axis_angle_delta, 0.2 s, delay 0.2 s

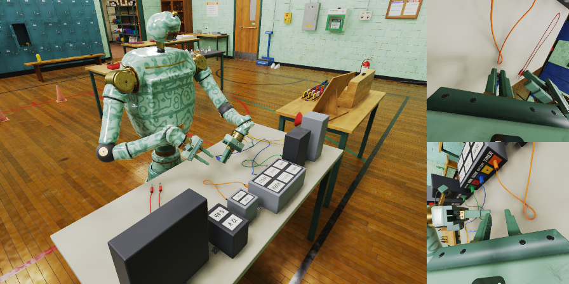R 421 -67 133, 56 52 -65, -1 -78 -63, 30. L 448 11 100, -13 -64 -76, -16 -74 65, 7. Base. Camera 1093 -793 754, -58 66 -47, 75 66 -1

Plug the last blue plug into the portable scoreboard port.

right position: -0.6 3.9 -0.1; rotation: 1.00 -0.05 -0.01 5.9
left position: 2.3 -1.1 0.5; rotation: -0.38 0.03 0.92 12.3; gripper: 0.0
